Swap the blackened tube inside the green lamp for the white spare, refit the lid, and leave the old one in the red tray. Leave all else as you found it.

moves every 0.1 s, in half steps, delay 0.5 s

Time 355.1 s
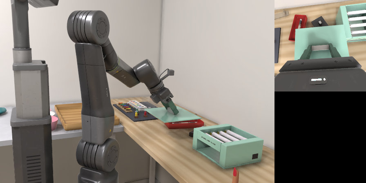C513 R546588549556579524539500408060e463502469

R594518419
R586526419
R576532422
R557528440
R535524458
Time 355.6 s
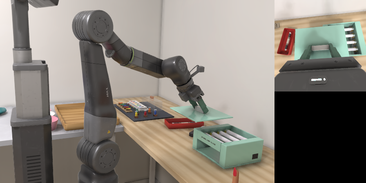C513 R573583533556579525540501408060e465501477

R514514477
hold
hold
hold
hold
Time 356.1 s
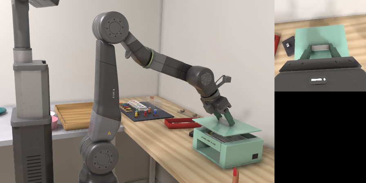C513 R593590515556579525540500408060e478502485

hold
hold
R498498498
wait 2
R498498500
hold
R498502500
R498512500
R498518500500500498500
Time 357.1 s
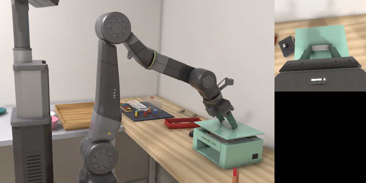C513 R594592513556579524539500408060e480502485

R498518500
R498516500
R500516498
R498512498
R498508500
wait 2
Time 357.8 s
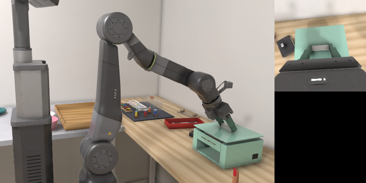C513 R594595513557579524539499408060e481502486

R500498500
hold
hold
hold
R498500500500500500525
hold
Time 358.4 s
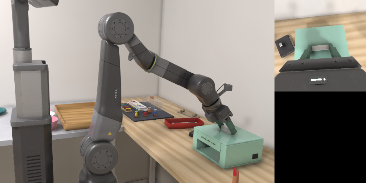C513 R593597513557579524539500408060e483502486

hold
hold
hold
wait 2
R496488499
R491476495
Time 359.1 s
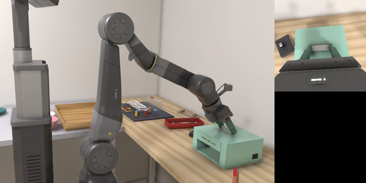C513 R594597513557579524539500408070e483502486

R480456491
R469440485
R456434481
R450438478
R456452481
R467468487
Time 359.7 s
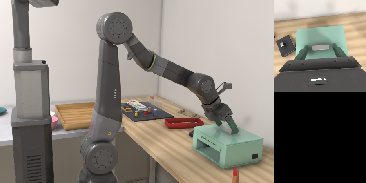C513 R593595513557579524539500408085e480502485

R483484495
R494494499
hold
hold
hold
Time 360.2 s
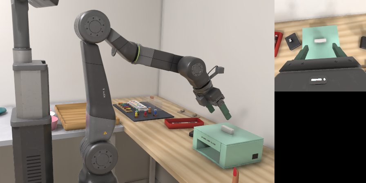C513 R582579508557578524539500408085e463501478

hold
hold
hold
hold
hold
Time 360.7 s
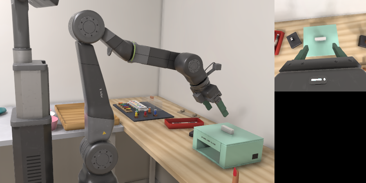C513 R580577507557579524539500408085e460502477

hold
hold
hold
hold
hold
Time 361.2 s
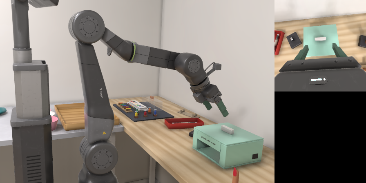C513 R580577507557579524539500408085e460502477

done
